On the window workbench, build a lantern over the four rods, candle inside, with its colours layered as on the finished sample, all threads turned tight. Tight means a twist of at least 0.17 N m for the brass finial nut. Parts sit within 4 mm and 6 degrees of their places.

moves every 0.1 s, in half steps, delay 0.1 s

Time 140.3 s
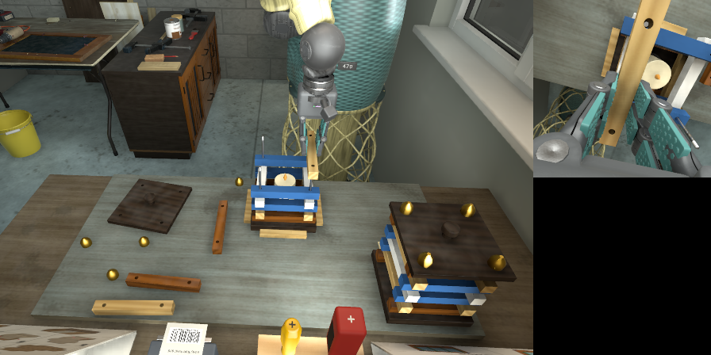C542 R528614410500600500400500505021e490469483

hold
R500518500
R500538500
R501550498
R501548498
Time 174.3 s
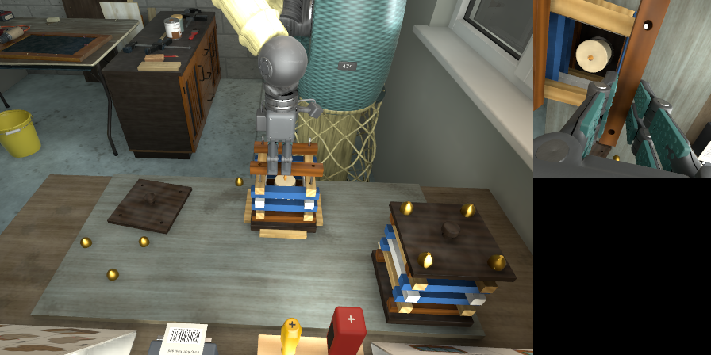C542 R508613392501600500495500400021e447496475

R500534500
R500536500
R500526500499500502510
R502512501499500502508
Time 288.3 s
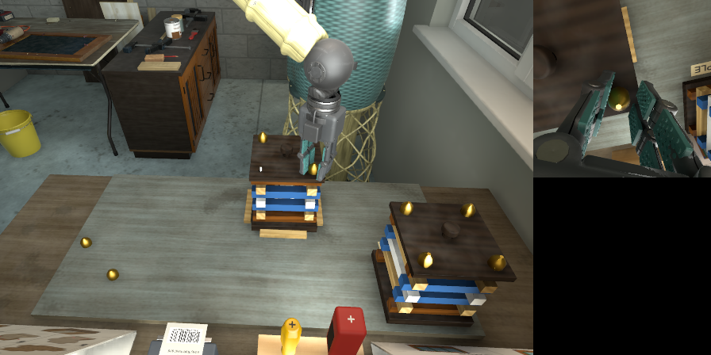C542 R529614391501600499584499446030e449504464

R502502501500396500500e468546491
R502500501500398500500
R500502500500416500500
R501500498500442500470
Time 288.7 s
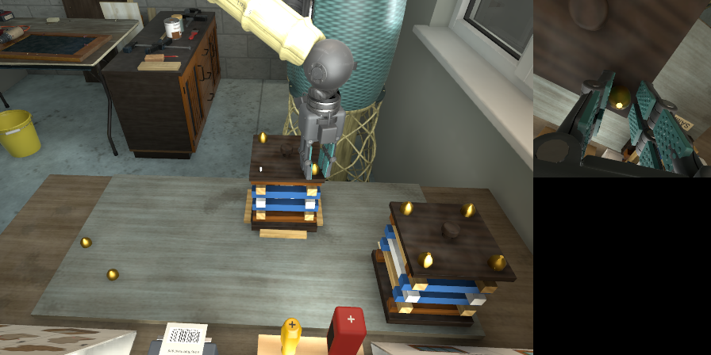C542 R528614391500600500596500528030e442513462

R503500499500488500500e494508499
R503500499500536500500
R503500502501574498500
R506500501500596500500e524464508
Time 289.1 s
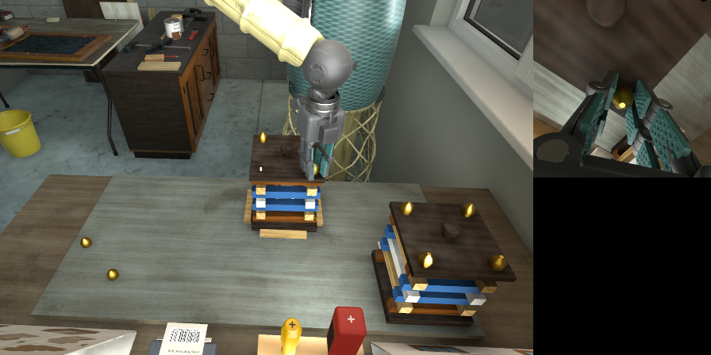C542 R528614391500600500597500525023e441515462

R506500501500606500500
R503500502501608498500
R505500503501608498500e535456508
R506500501500608500500
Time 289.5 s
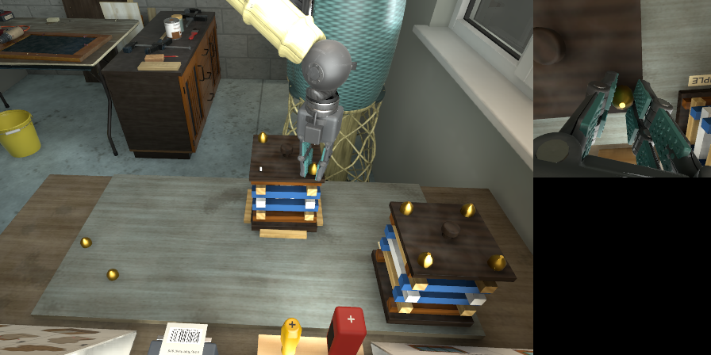C542 R528615391500600500587499451023e448506464

R506500501501606498500e544454509
R506500501501608498500
R506500501501608498500e553454510
R507500500500608500500
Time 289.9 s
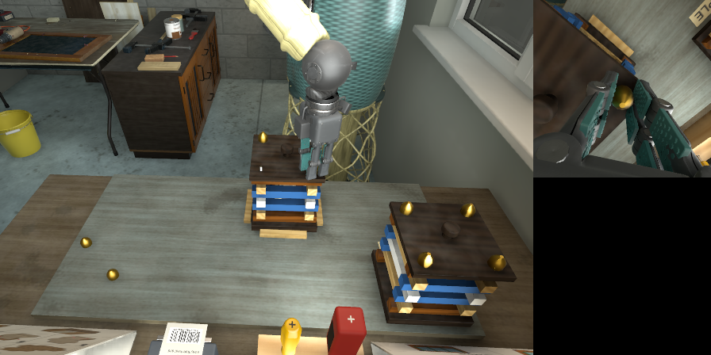C542 R528615391500600500527500404023e457496466

R507500500501608498500e560454509
R506500499501608498500
R506500499499608497500
R506500499498608499500e575458512
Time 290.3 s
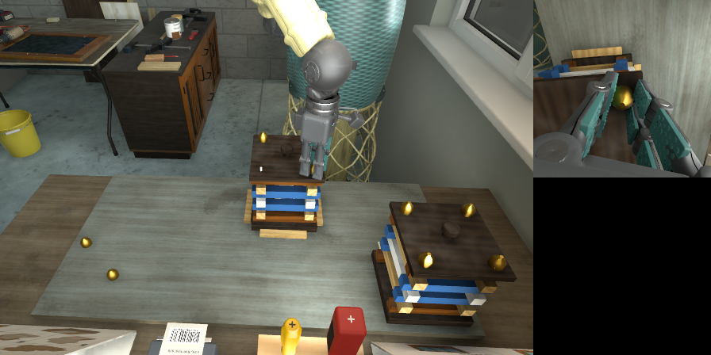C542 R528615391500600500451500413023e471486468

R507498497500608500500
R507498497498604499500
R504498498498580499500
R504498498498552499500
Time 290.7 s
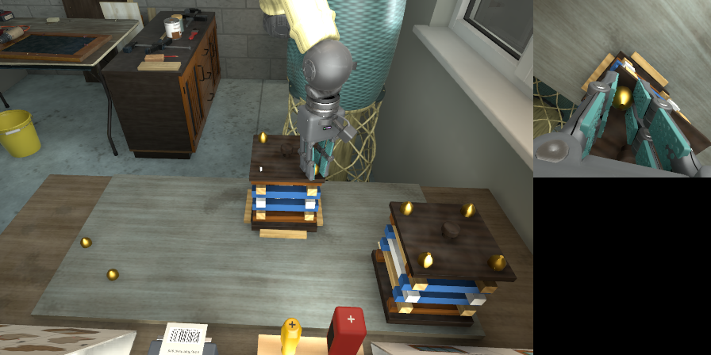C542 R528615391500600500405500470021e487477471

R504498498498540499500
R504498498498538499500
R504498498498538499500e524494503
R504498498498542499500
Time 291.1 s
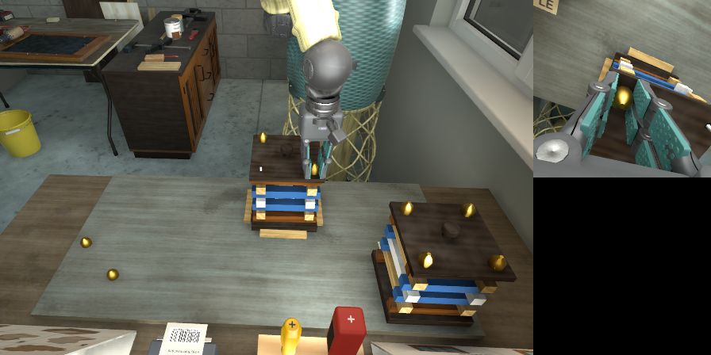C542 R528615391500600500400500495021e496475472

R504498498498566499500
R504498498498590499500
R504498498498586499500
R504498498498566499500
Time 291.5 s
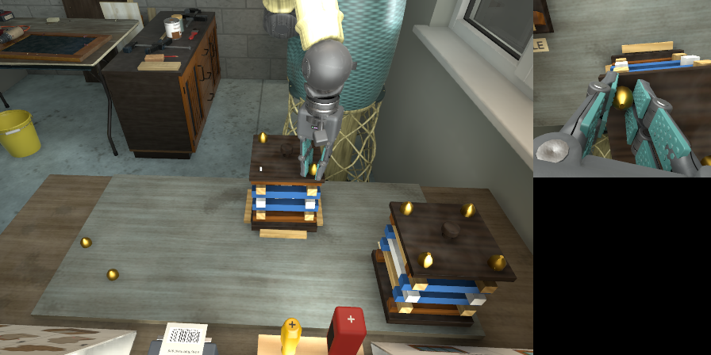C542 R528615391500600500412500547021e506472473

R504498498498538499500
hold
hold
R502500501500500500500
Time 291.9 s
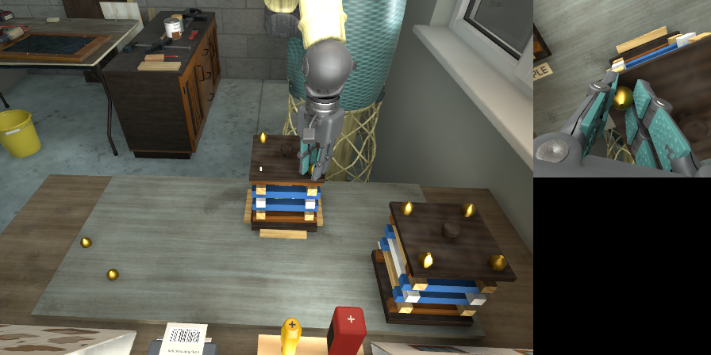C542 R528615391500600500424500565021e514471474

hold
hold
hold
R502500501500500500500
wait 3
R502500501500498500510
R503498499498480499509
R504500498498456499500
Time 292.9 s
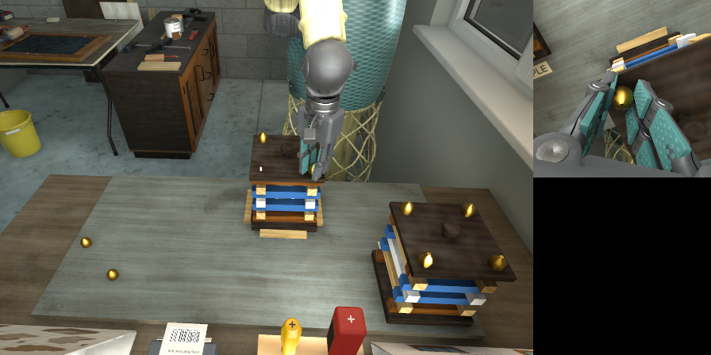C542 R528615391500600500422500563030e514471474

R499500497500426500500
R499500497500406500500
R500500500500398500500
R500500500500396500500e408526489
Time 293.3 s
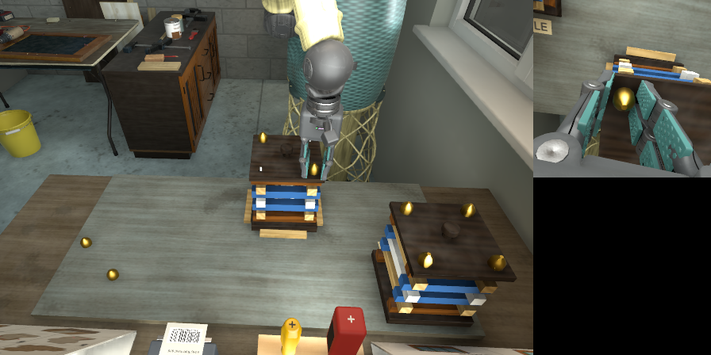C542 R529615391501600500400501510030e502473472

R502500501500396500500
R500500500498396499500
R500502500498396499500
R502500501500394500500e416544487
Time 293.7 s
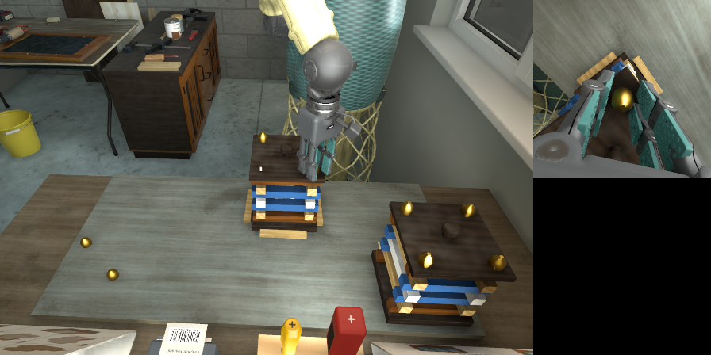C542 R528615391501600500417501444030e483479470

R502502501500396500500
R501502498500396500500
R502500501500396500500e432550488
R502502501498396499500
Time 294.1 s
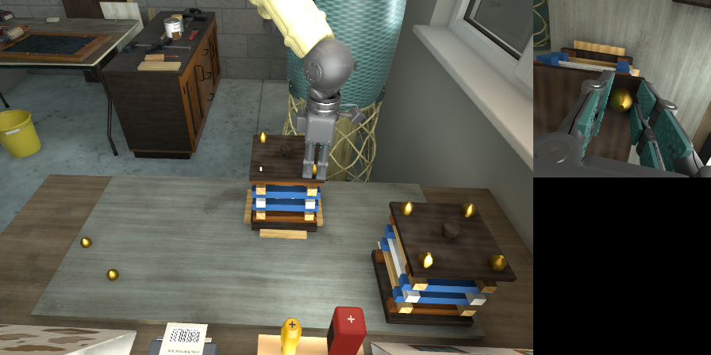C542 R528615391500600500491500400030e466489467

R500502500498396499500
R500502500500396500500
R503502499500396500500e451552488
R503502499500394500500
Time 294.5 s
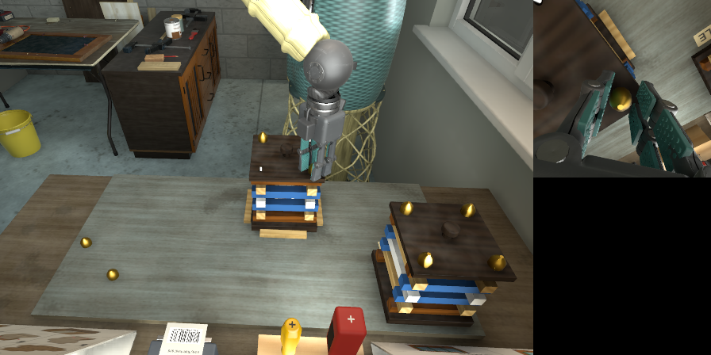C542 R528614391500600500564500423030e454499465

R500502500498394499500
R502502501498396499500e462546493
R502502501500396500500
R502502501500398500500
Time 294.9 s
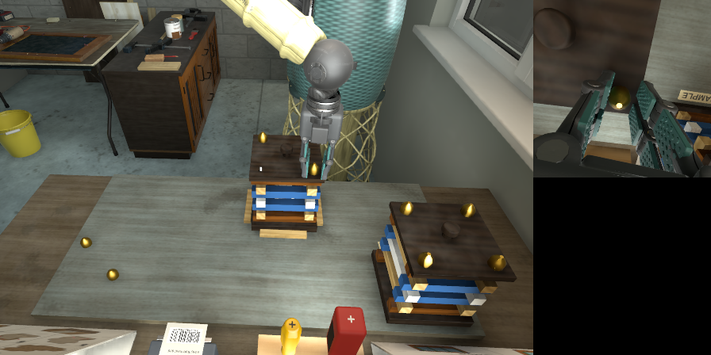C542 R529614391500600499600500491030e445509463

R500502500500414500500e478534493
R502502501500442500470
R503502499500490500500
R503502499501534498500
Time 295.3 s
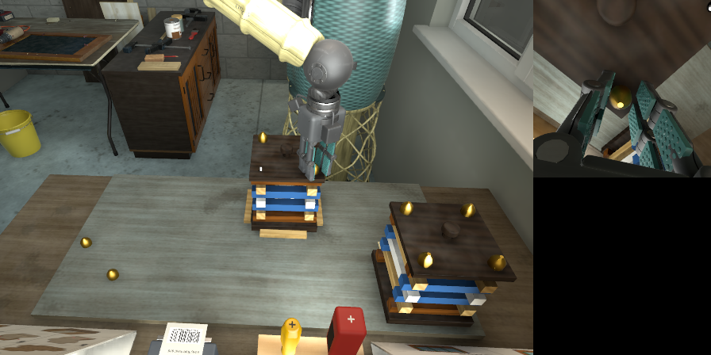C542 R528614391500600500590500543025e441516462

R506502501501570498500e514478504
R506502501500590500500
R506500501500598500500e527464505
R506500501501600498500
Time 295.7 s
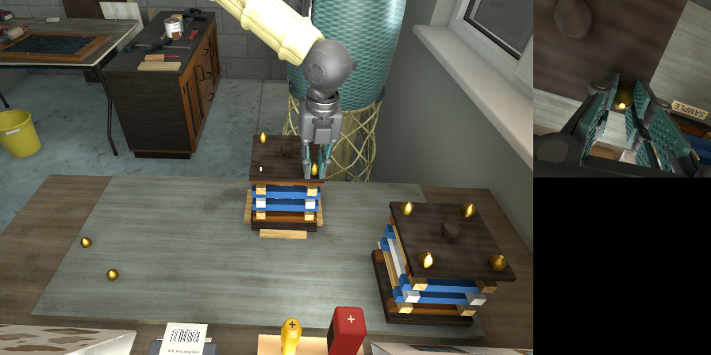C542 R528615391500600500600500492021e443511463

R504500500501600498500
R507500500500600500500e538458507
R507500500500600500500
R506500499501600498500
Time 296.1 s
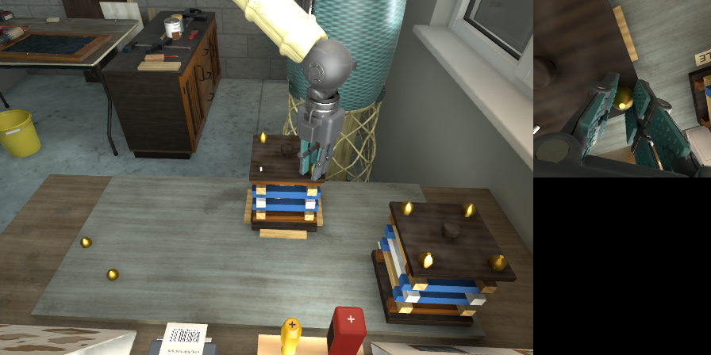C542 R528615391500600500569500428021e450503464

R506500499501600498500
R506500499500598500500e547456508
R506500499500582500500
R506500499499562497500
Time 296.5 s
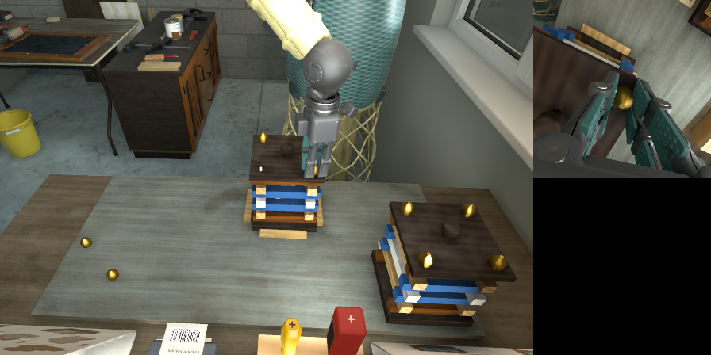C542 R528615391500600500506500400021e460494466

R506500499499542497500
R506500499498528499500
R506500499498522499500
R506500499499520497500
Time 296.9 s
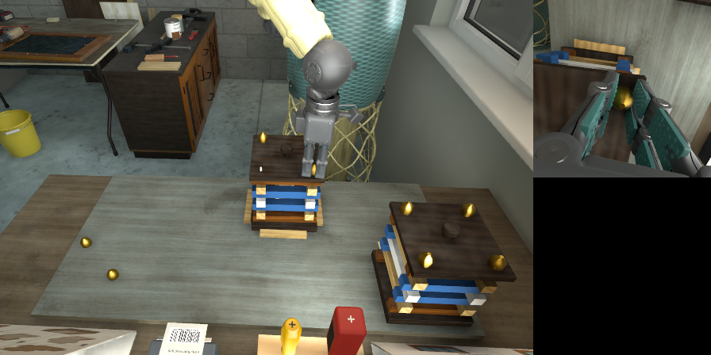C542 R528615391500600500480500402020e465489467

R506500499498520499500
R506500499498522499500
R506500499498534499500
R506500499498546499500
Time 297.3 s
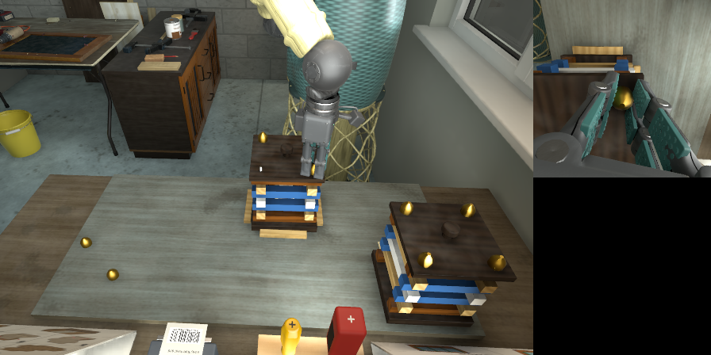C542 R528615391500600500465500406020e468487468

R506500499498552499500e530482505
R506500499498552499500
R506500499499540497500
R506500499498528499500
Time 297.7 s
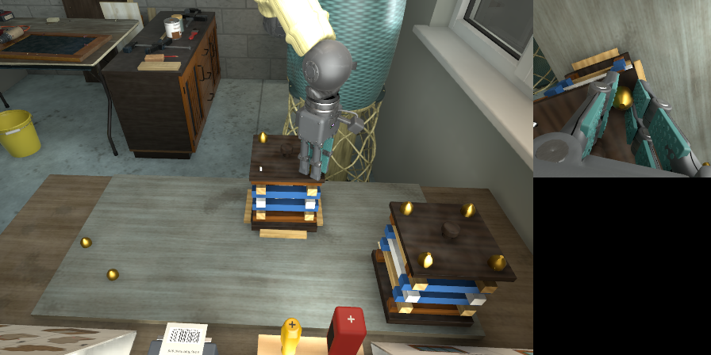C542 R528615391500600500436500424020e474484469

R506500499498522499500
R504500498498520499500
R504500498498520499500
R504500498498522499500
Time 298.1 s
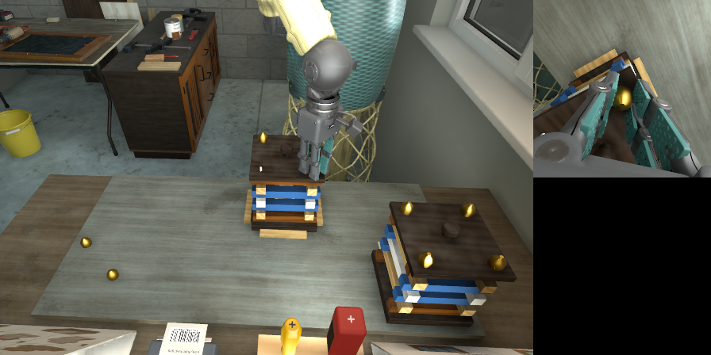C542 R528615391500600500425500433020e478482469

R504500498498534499500
R504500498498544499500
R504500498498540499500
R504500498498528499500
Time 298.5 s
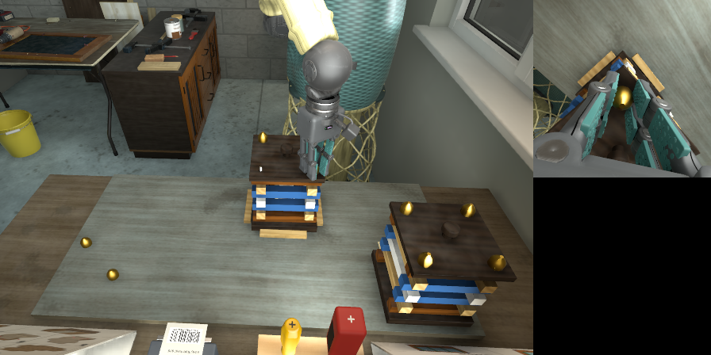C542 R528615391500600500412500453020e483479470

R504500498498522499500
R504500498498520499500
R504500498498520499500
R504500498498520499500
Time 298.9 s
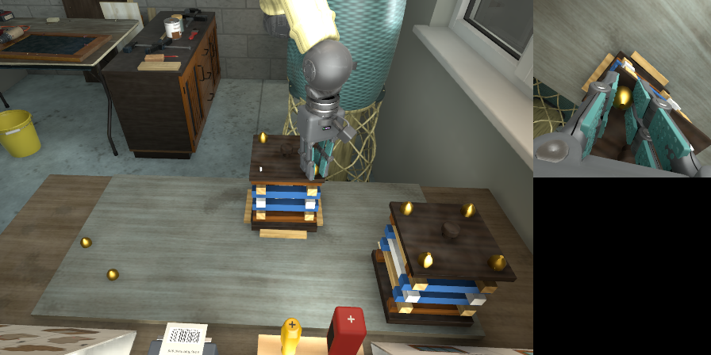C542 R528615391500600500406500466020e487478471

R504500498498520499500
R504500498498520499500
R504500498498520499500
R504498498498520499500e508496503
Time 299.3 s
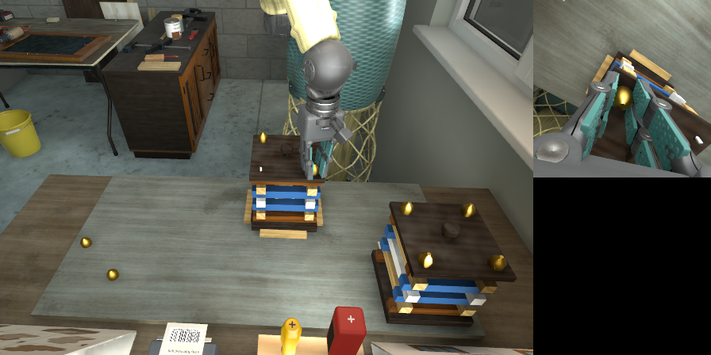C542 R528615391500600500402500478020e490476471

R504498498498520499500
R504498498498524499500
R504498498498536499500
R504498498498546499500
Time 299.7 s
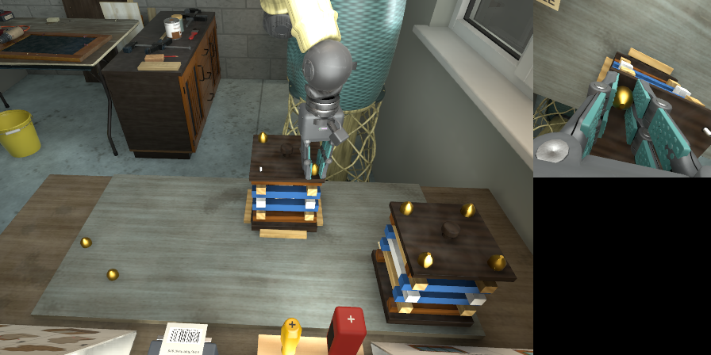C542 R528615391500600500400500493020e493475471

R504498498498552499500
R504498498498554499500
R504498498498556499500
R504498498498556499500
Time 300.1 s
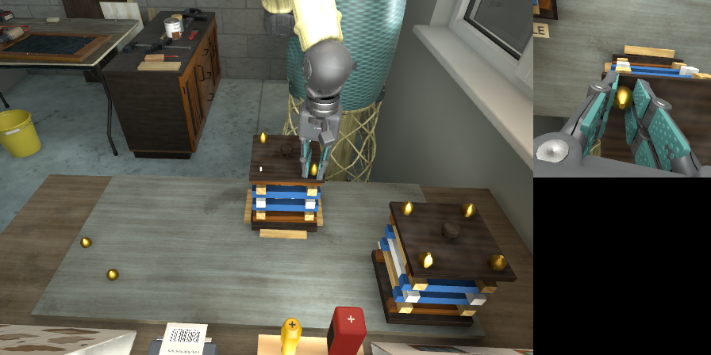C542 R528615391500600500404500529020e502473472

R504498498498556499500
R504498498498552499500e539494506
R504498498498540499500
R504498498498528499500
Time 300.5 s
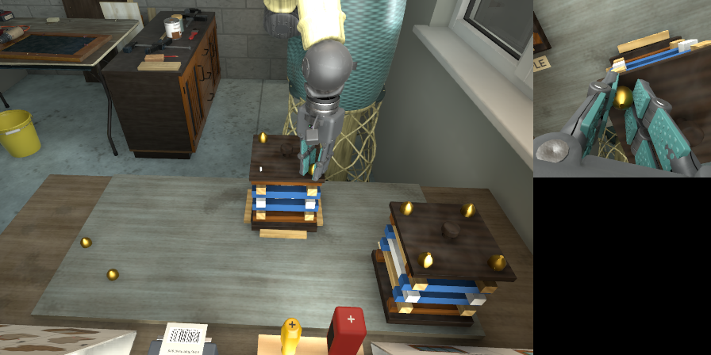C542 R528615391500600500421500561020e511472473

R504498498498522499500
R504498498498520499500
R504498498498520499500
R504498498498524499500
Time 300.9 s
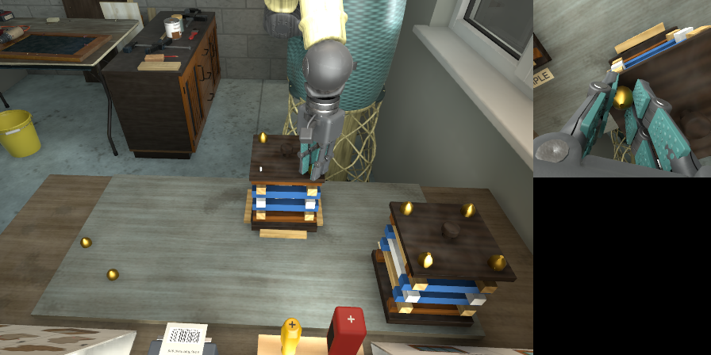C542 R528615391500600500431500572020e515471474

R504498498498534499500
R504498498498544499500
R504498498498532499500
R504498498498514499500
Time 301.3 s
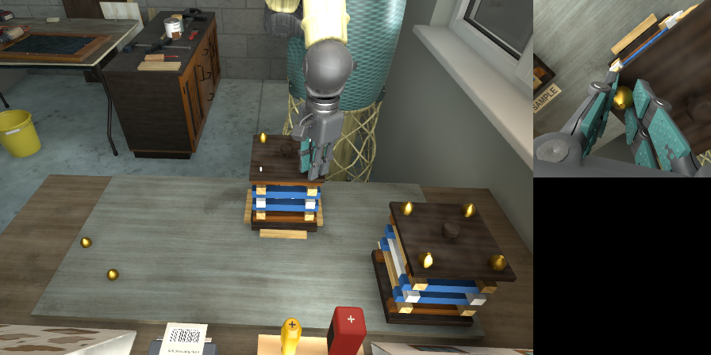C542 R528615391500600500449500586020e521471474

hold
hold
R504498498498480499510
R504498498498452499500
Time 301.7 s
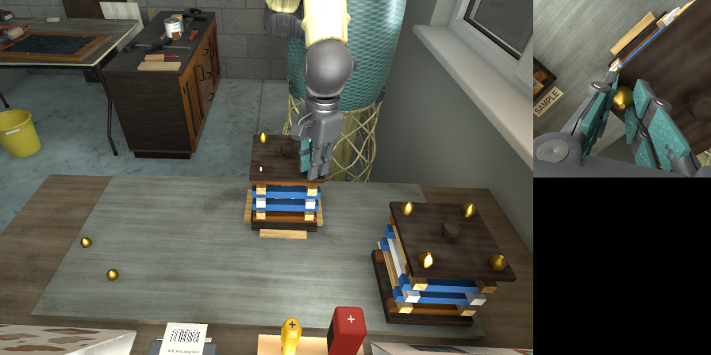C542 R528615391500600500449500586020e522471474

R504498498498424499500e425504495
R498500499498404499500
R497500501500394500500
R500500500500390500500
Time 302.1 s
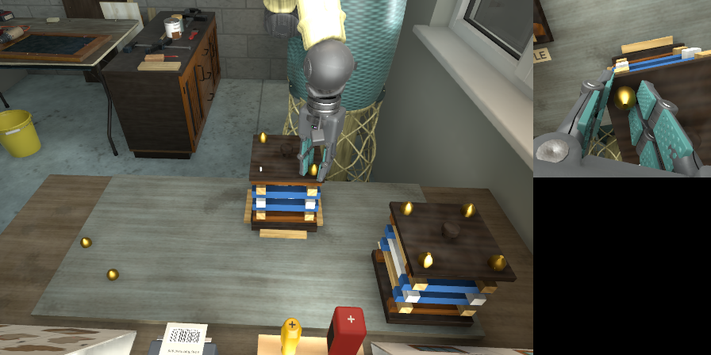C542 R529615391501600500409501541031e508472473

R503500499500390500500
R500500500500392500500e403532489
R500500500498390499500
R500502500498390499500
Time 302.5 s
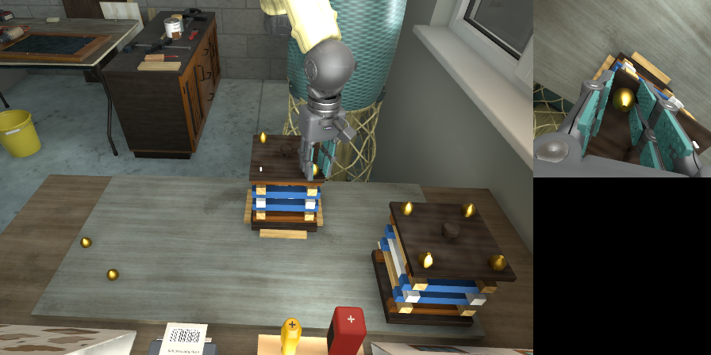C542 R529615391500600500408500461031e488477471

R500500500500390500500
R502502501500390500500e419548487
R502502501500392500500
R500500500500392500500
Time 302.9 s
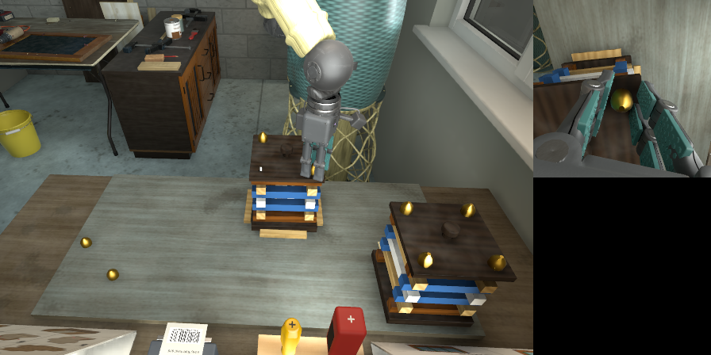C542 R529615391500600500467500406031e470486468

R502502501500390500500e432556488
R502502501498394499500
R500500500498412499500
R500502500500440500470
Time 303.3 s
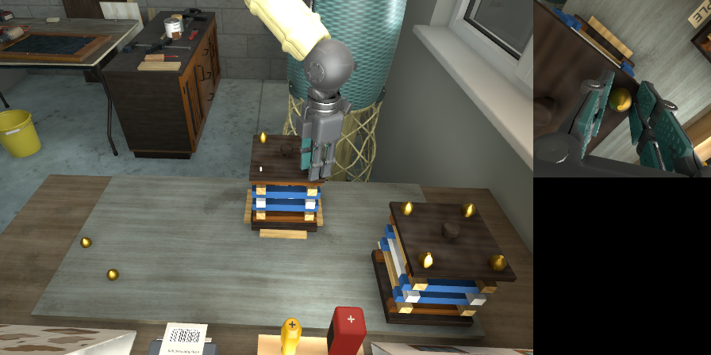C542 R528615391500600500544499410031e456497466

R503502499500482500500
R503502499500518500500
R506500499501534498500e509490501
R506500499501538498500
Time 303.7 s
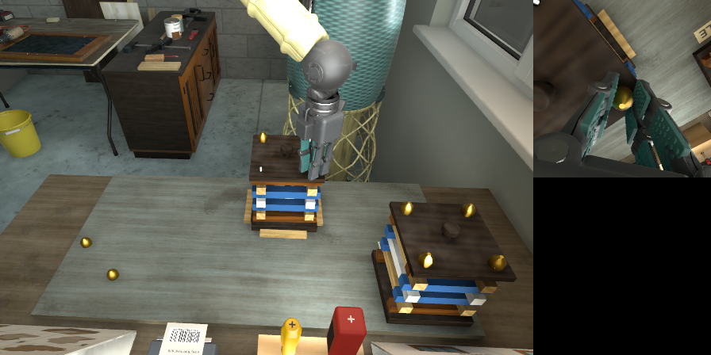C542 R528615391500600500551500414021e454499465

R504500500498538499500
R504500500498540499500
R506500499501540498500
R506500499501540498500
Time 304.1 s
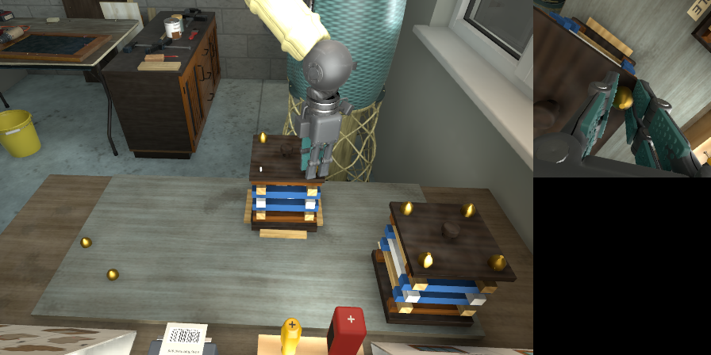C542 R528615391500600500526500403021e457496466

R506500499498540499500e517486503
R506500499498540499500
R506500499499540497500
R506500499499540497500
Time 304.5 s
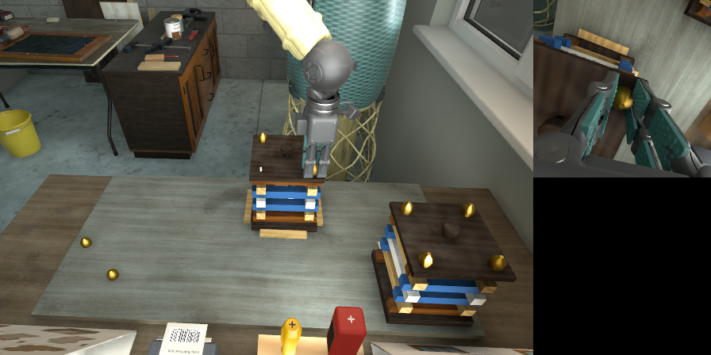C542 R528615391500600500503500400021e461493466

R506500499498540499500
R506500499498540499500
R506500499499540497500
R506500499499540497500
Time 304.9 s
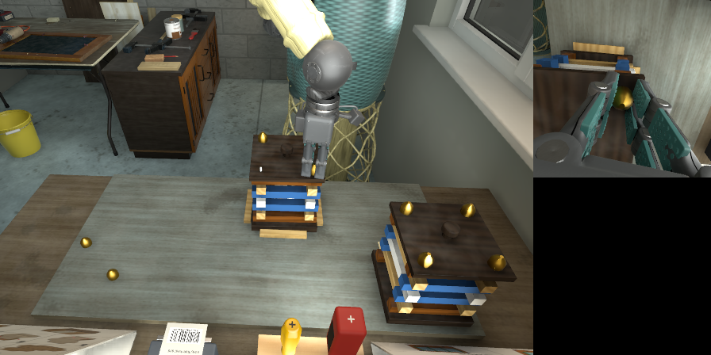C542 R528615391500600500472500404021e466489467

R506500499498540499500
R506500499498542499500e521486504
R506500499499540497500
R504500498499540497500
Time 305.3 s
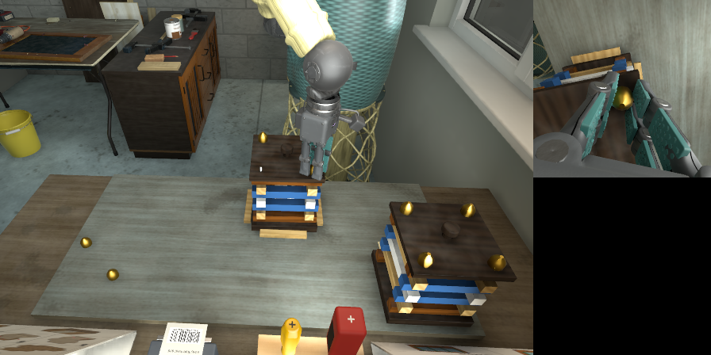C542 R528615391500600500447500415021e471486468

R506500499498540499500
R506498499498540499500
R506498499498540499500
R506498499498540499500
